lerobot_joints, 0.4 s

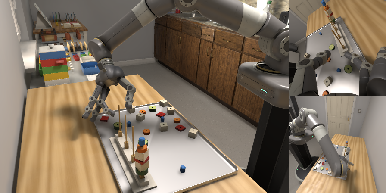R joints 15 60 -12 69 15 111 -57, 661 -37 112, -14 77 -62, 90 -16 -41, 43, tips 0 -35 176, 30 123 158, 0 32 178, -30 124 158. Torso joints 746. Base. Camera 754 709 519, -22 -87 -44, -97 24 1
{"j1.pos": 14.5, "j2.pos": 60.0, "j3.pos": -12.2, "j4.pos": 68.6, "j5.pos": 14.8, "j6.pos": 111.0, "j7.pos": -56.6, "grip.pos": 28, "thumb_x.pos": 0.0, "thumb_y.pos": -34.5, "thumb_z.pos": 175.7, "index_x.pos": 30.3, "index_y.pos": 123.3, "index_z.pos": 158.4, "middle_x.pos": 0.0, "middle_y.pos": 32.1, "middle_z.pos": 178.2, "ring_x.pos": -30.3, "ring_y.pos": 124.0, "ring_z.pos": 157.7, "t1.pos": 745.8, "forward.pos": 0.0, "left.pos": 0.0, "turn_left.pos": 0.0}

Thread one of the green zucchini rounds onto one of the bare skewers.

{"j1.pos": -4.6, "j2.pos": 49.0, "j3.pos": -28.0, "j4.pos": 85.9, "j5.pos": 23.9, "j6.pos": 92.0, "j7.pos": -23.5, "grip.pos": 29, "thumb_x.pos": 0.0, "thumb_y.pos": -35.0, "thumb_z.pos": 176.2, "index_x.pos": 30.3, "index_y.pos": 125.0, "index_z.pos": 157.1, "middle_x.pos": 0.0, "middle_y.pos": 32.5, "middle_z.pos": 178.5, "ring_x.pos": -30.3, "ring_y.pos": 124.9, "ring_z.pos": 156.7, "t1.pos": 745.3, "forward.pos": -0.1, "left.pos": 0.0, "turn_left.pos": 0.0}
